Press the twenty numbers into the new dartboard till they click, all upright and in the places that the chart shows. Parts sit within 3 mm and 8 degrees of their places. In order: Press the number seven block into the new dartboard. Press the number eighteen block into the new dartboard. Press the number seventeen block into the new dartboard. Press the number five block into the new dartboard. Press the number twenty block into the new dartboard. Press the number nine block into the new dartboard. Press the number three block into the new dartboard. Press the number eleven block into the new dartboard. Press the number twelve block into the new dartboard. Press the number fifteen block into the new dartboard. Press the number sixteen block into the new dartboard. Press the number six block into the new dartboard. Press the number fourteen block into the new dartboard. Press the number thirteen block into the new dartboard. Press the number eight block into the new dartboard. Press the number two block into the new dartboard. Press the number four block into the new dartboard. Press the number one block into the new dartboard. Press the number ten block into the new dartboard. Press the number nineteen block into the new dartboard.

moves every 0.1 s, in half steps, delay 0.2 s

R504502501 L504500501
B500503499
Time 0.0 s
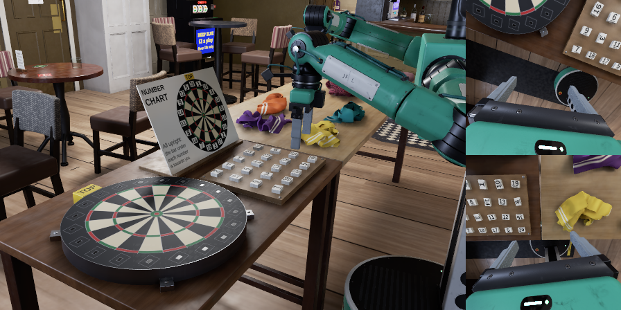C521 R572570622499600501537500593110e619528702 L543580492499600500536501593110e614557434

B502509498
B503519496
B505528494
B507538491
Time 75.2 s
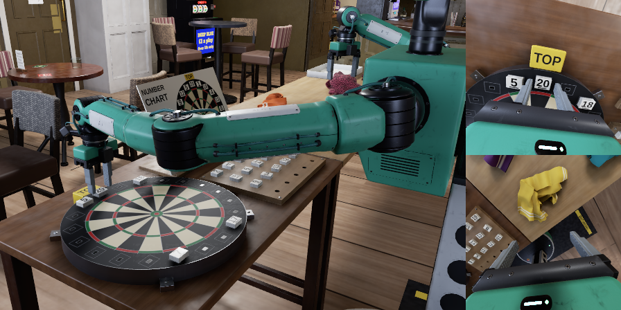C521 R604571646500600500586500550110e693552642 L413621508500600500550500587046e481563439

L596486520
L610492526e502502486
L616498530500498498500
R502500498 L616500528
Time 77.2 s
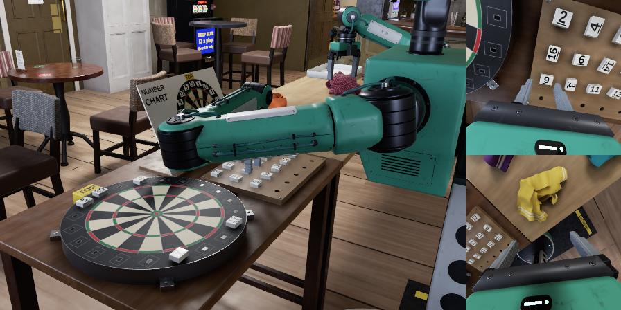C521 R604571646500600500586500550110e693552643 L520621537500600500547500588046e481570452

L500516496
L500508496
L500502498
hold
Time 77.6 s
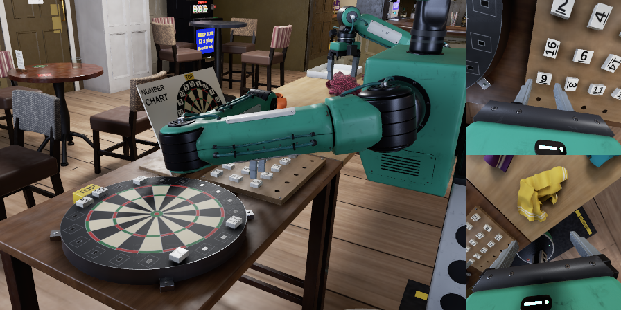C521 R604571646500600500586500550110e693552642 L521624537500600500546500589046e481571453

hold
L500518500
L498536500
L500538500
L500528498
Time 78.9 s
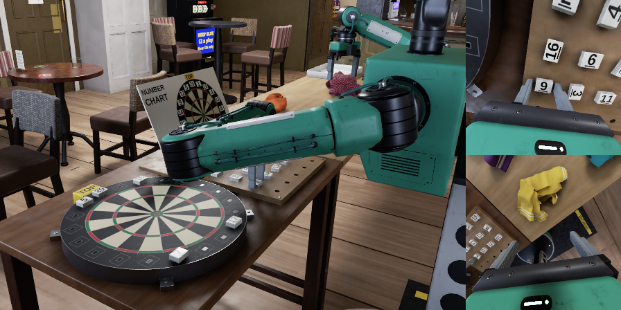C521 R604571646500600500586500550110e693552642 L520632537500600500546500589038e482575453

hold
L502498498
L502474498
L498448496
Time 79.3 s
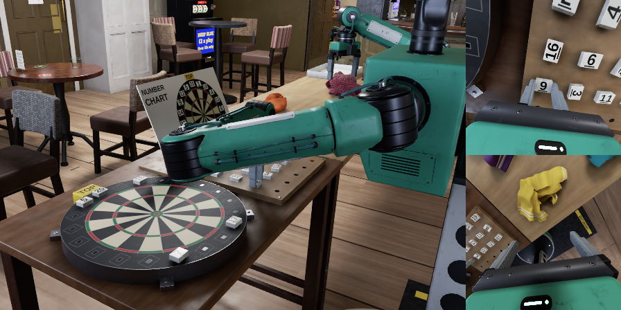C521 R604571646500600500586500550110e693552642 L520632537500600500546500589033e482575452

L478438482
L456442466
L430456448498500500500e496466434
L412470438498502500500e500472418
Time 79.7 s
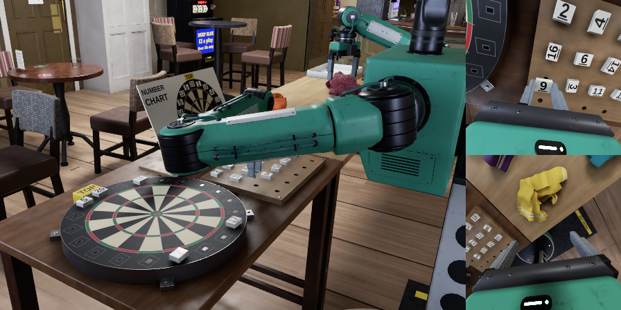C521 R604571646500600500586501550110e693552642 L516621534500600501546499589033e481569448

L404488434e506484414
L402498432e512494420
L402502432e514494426
L402502432
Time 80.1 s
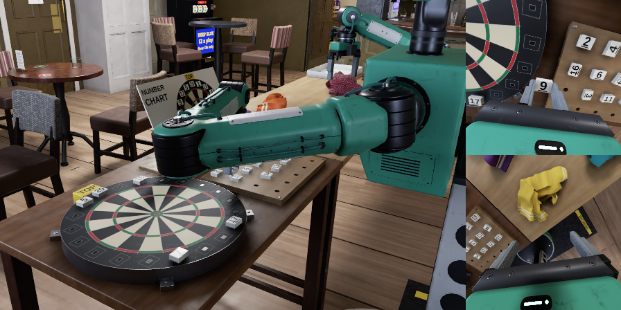C521 R604571646500600500586500550110e693552642 L497616521501600500547500588033e482564429

L404502432500502502500
L404500432
L402502432
L402502432500500500500
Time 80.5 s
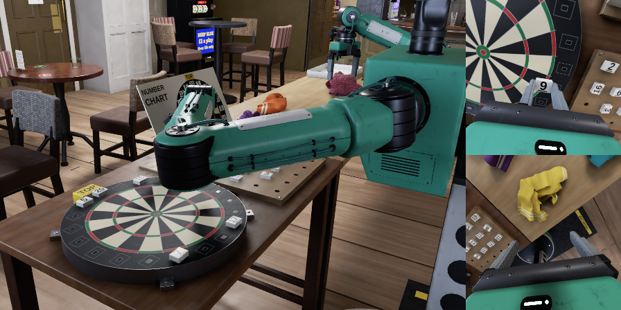C521 R604571646500600500586500550110e693552642 L476616507500600500548500588033e486563414

L402502432500502500500e508494480
L404502434e506490484
L402500434
L404502434
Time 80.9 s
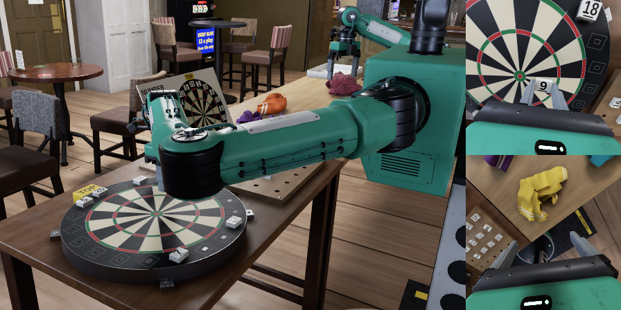C521 R604571646500600500586500550110e693552642 L455617493501600500549499587033e490561405

L404500434
L404502432500502502500
L404502434
L404502434
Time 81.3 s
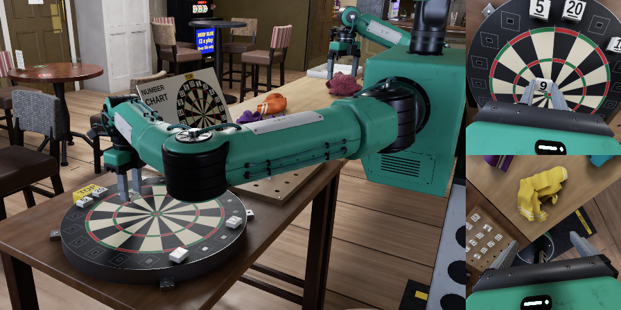C521 R604571646500600500586500550110e693552643 L435617479501600501549499587033e491561402

L410506440e480500542
L420510446498502502500
L438514458
L458520470
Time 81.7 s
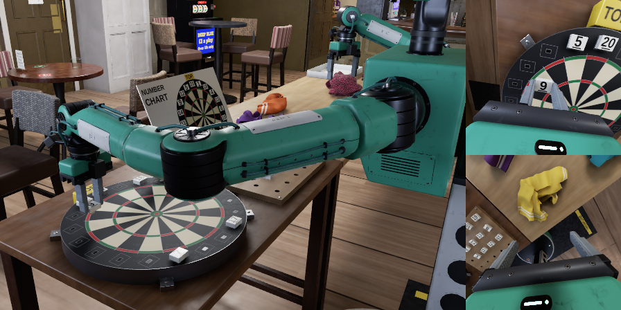C521 R604571646500600500586500550110e693552642 L416618466501600501550499587033e489560406

L478524484500500500500
L494524496
L502516500
hold
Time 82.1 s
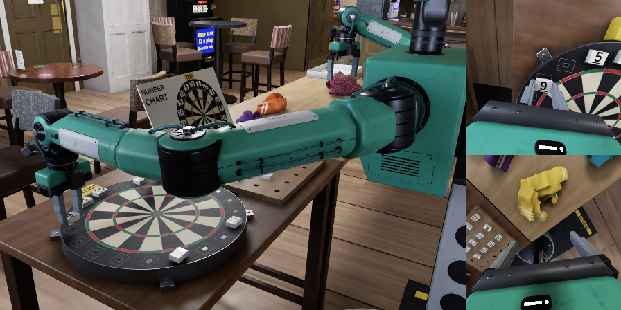C521 R604571646500600500586500550110e693552642 L410622462501600500551499586033e488562409

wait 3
L504500500
hold
L504500500
hold
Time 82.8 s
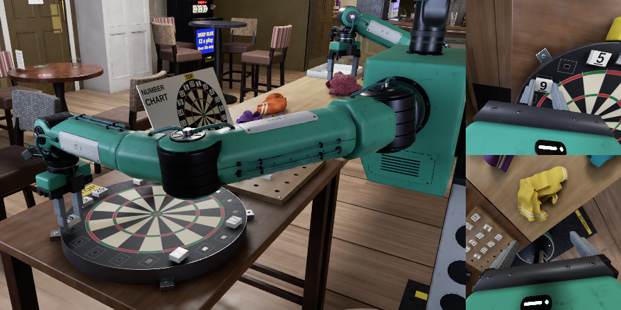C521 R604571646500600500586500550110e693552642 L410623463501600500550500586033e488562409

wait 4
L502502498
L502506498
L502510498
L504512498
L504512498
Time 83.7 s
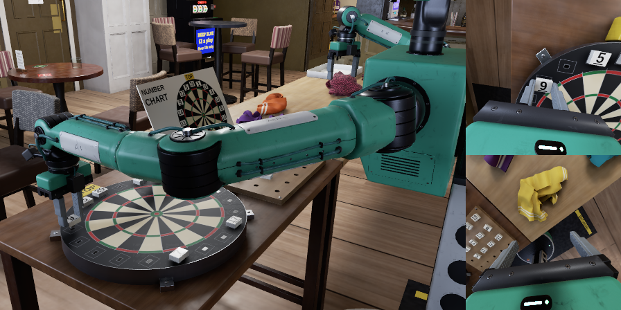C521 R604571646500600500586500550110e693552642 L410623463501600500550500586033e488563409

L502512498
L502514498
L502512500
L502512500
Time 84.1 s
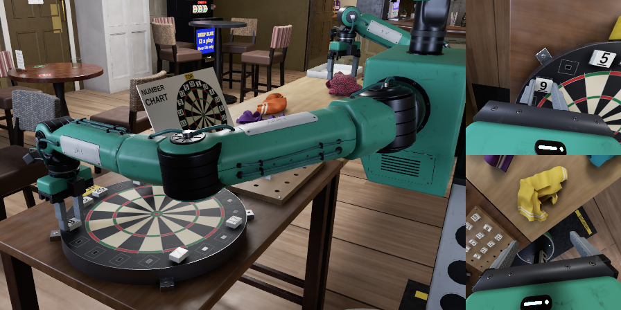C521 R604571646500600500586500550110e693552642 L410626462501600500550500586033e488564409

L502516500
L502520500
L502526500
L502530500
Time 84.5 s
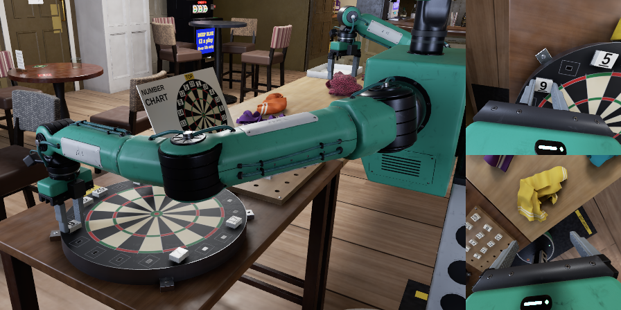C521 R605571646499600500586501550110e693552642 L410626462500600500550500586033e488564409

L500504498500500500500
hold
hold
hold
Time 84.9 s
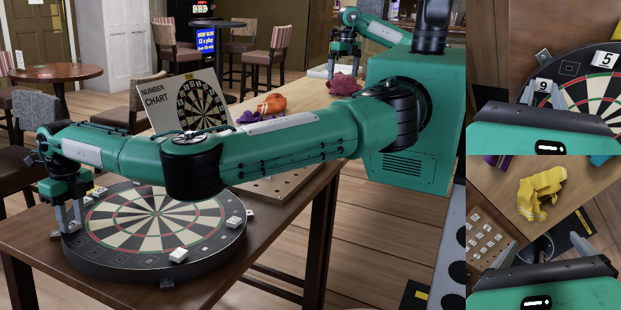C521 R604571646500600500586500550110e693552643 L410627462500600500550500586033e488564409

hold
hold
L502500500
L502496500
hold
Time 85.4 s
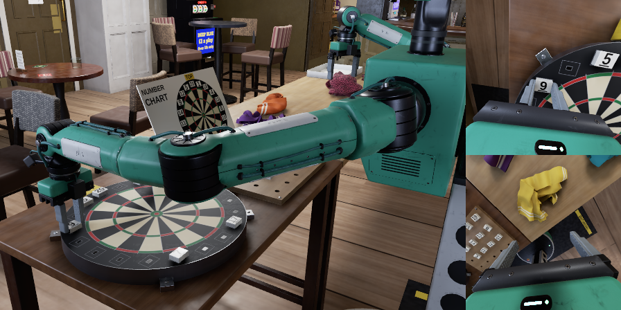C521 R604571646500600500586500550110e693552643 L410627462500600500550500586033e488564409

hold
hold
L504500500
hold
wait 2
